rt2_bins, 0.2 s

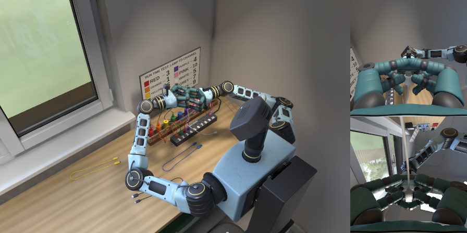R 475 -47 387, 23 97 1, -97 23 -1, 21, tips 19 -19 109, 19 18 109, -19 19 109, -19 -19 109. L 469 -68 438, -22 -97 2, -97 22 0, 0, tips 19 6 108, 19 -7 108, -19 -14 109, -19 13 109. Base. Camera -286 624 1294, 56 -44 -70, -64 -77 -2

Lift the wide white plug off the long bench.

0 123 107 128 128 128 128 209 128 128 128 128 128 128 128 128 128 128 128 128 128 128 128 128 128 128 255 128 128 128 128 128 128 128 128 128 128 128 128 128 128 128
